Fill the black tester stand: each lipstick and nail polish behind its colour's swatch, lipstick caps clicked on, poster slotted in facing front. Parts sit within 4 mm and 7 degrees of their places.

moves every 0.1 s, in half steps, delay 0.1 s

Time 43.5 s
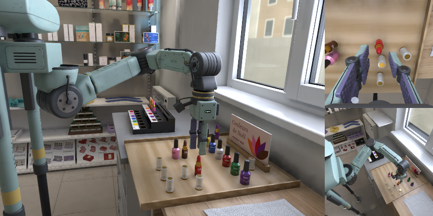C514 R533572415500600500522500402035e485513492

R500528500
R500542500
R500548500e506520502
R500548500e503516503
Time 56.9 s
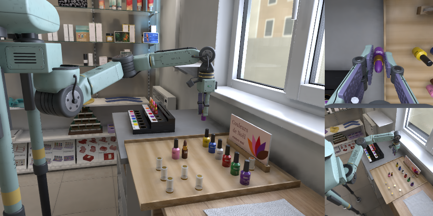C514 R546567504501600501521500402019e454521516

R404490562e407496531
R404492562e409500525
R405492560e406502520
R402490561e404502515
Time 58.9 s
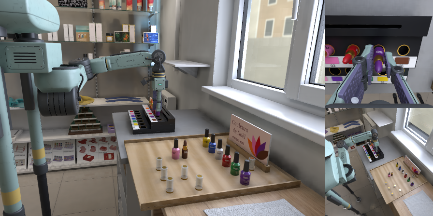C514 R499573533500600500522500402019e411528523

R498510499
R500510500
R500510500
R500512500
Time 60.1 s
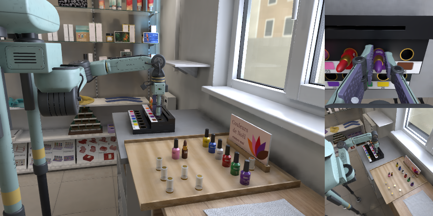C514 R499578533500600500522500402019e410529523

hold
hold
hold
hold
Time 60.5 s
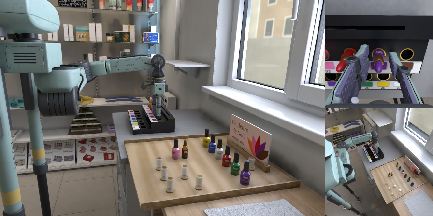C514 R499578533500600500522500402035e410529523

R500492500
R500474500
R501448498
R503420492e509456493
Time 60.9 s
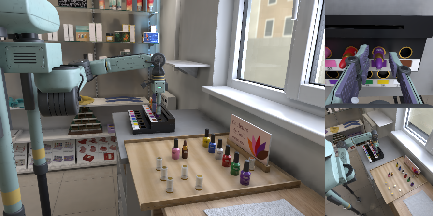C514 R499573533500600500522500402035e410527522

R509416469500502500500e513452492
R519432435500506500500e522460493
R529460406500508500500e529474495
R531484392499510502500e535482497
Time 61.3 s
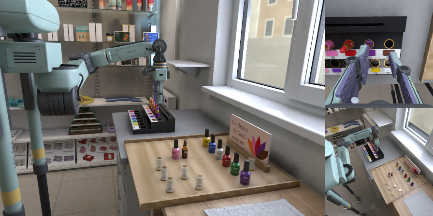C514 R503559521500600500518500402035e414519521

R533500387499510502500e543486498
R534508385498510499500e547490498
R533510387498510499500e550490496
R531508388498510499500
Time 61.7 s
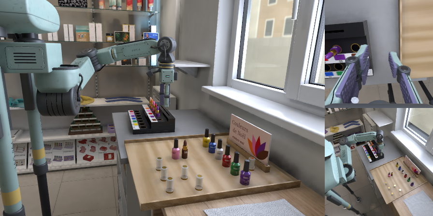C514 R510560498500600500511500401035e424516521

R533508387498510499500
R533510387498510499500e572490487
R533510387498510499500e577484480
R533510387498510499500e581484475
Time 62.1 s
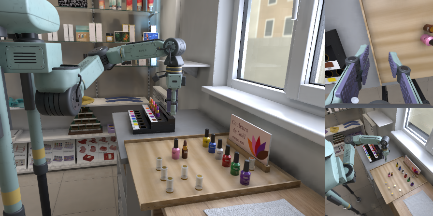C514 R516562477500600500505500400035e435515519

R533510389500510500500e581488473
R531512388498510499500e586490467
R529522400498508499500e577496468
R523534421498506499500
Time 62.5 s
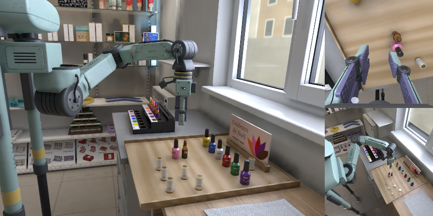C514 R523565452500600500497500400035e456511512

R516540448
R507538475
R502526494
hold
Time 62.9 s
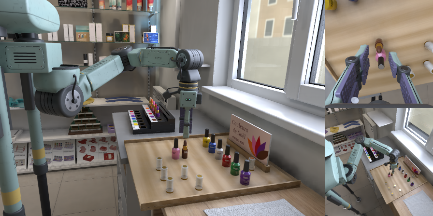C514 R526572445500600500496500400035e462514510

hold
R500500500500502500500
R500500500
hold
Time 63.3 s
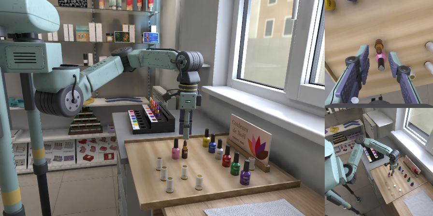C514 R526572445500600500495500400035e462514510

R500506500
R500518500
R500534500
R498546499e503514503
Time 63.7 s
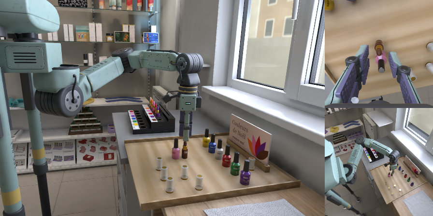C514 R526576445500600500495500400035e463516510

R498550499
R500544500
R500532500
R501524498
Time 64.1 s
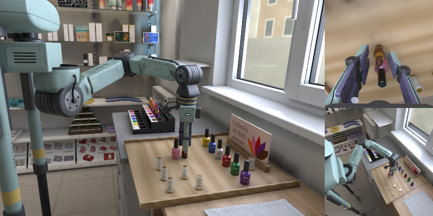C514 R526585445500600500495500400035e464520511

R501514498
R500506500
hold
hold
R500500500500500500479
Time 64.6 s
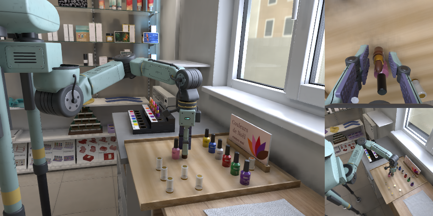C514 R526587445500600500495500400035e464521511

hold
hold
hold
hold
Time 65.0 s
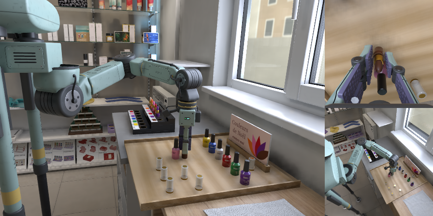C514 R526587445500600500495500400020e464521511

hold
hold
hold
R500490500
R500474500
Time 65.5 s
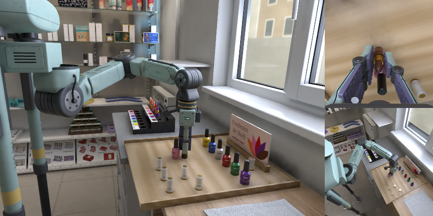C514 R526586445500600500495500400019e464521511

R500450500e493472495
R500426500e490462492
R497410509500498500500e483458494
R493404527500496500500e470462500
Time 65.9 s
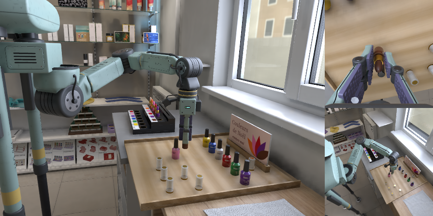C514 R525572446500600500496500400019e462514510

R483418554500494500500e451470513
R477446579500492500500e434486524
R470474598499490502500e426504531
R467492607499490502500e421514532
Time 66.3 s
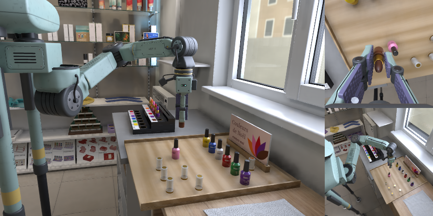C514 R521560460501600499501499400019e449511514

R467502607502490501500e422520530
R468504610502490501500e424518524
R469506608502490501500e428518519
R469506606502488501500e431516514
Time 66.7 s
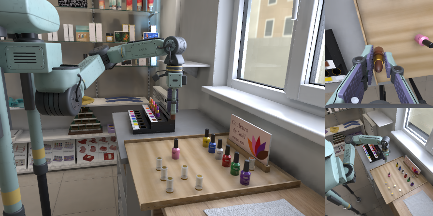C514 R514560482500600499508499400019e432515520

R467506607502488501500e435518511
R467506605502490501500e442516507
R467510607500490500500e443516505
R469514606500488500500e450516504
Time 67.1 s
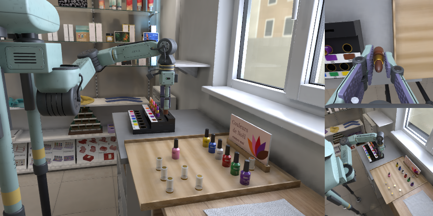C514 R507561502500600500515500401019e422518521

R473524590502490501500
R480538569502492501500
R488544540
R494540517
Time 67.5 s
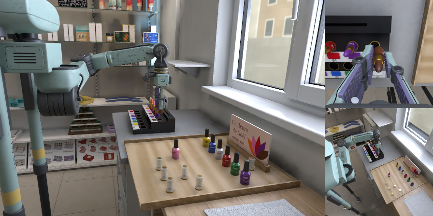C514 R502569519500600499522499402019e413524522

R499526504
hold
R501502498
hold
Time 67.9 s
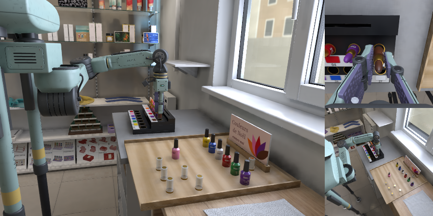C514 R502572520500600500521500402019e412526522

hold
R500502500
R500506500
R498510499
R500512500
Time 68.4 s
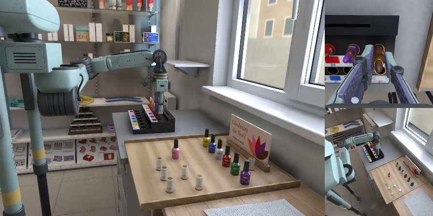C514 R502573520500600500521500402019e412526523

R500510500e498498499
R500510500
R500510500
R500512500
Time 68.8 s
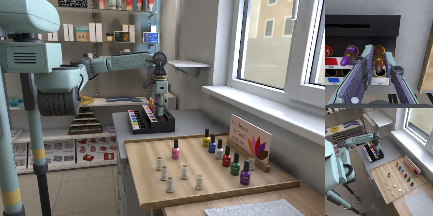C514 R502575519500600500521500402019e412527523

R500512500
R500510500
R500510500
R500508500
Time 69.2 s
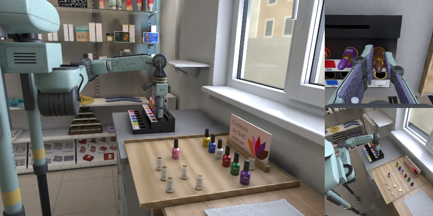C514 R502577520500600500521500402019e412528523

R500506500
hold
hold
R500500500500500500516
hold
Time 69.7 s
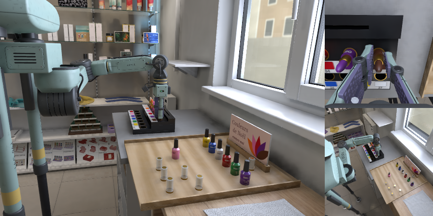C514 R502578520500600500521500402019e412528523

hold
hold
hold
hold
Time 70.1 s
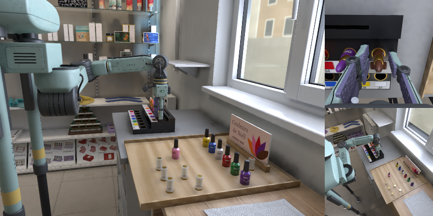C514 R502578520500600500521500402035e412528523

R500490500
R500474500
R501448498
R505422493e509456493
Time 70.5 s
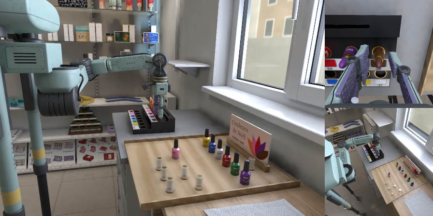C514 R502573519500600500521500402035e412526523

R517414474500502500500e527448490
R537430443500504500500e548454491
R554460417500504500500e564468493
R562484403500506500500e575476492
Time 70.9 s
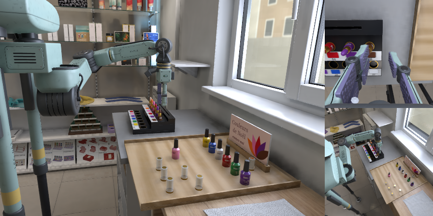C514 R509559509500600500520500402035e421517521

R563500399500506500500e582486491
R565504400500506500500e583488487
R565506398500506500500e589490482
R565506400498506499500e589490476
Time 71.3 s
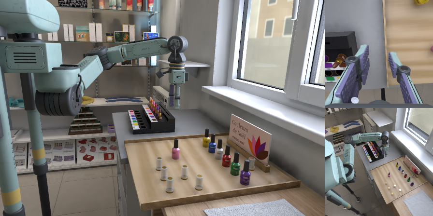C514 R520559491500600500516501401035e434514519

R565506400498506499500e590494472
R564506402e590494466
R565506400500506500500e590492460
R565508398501506498500e591496453
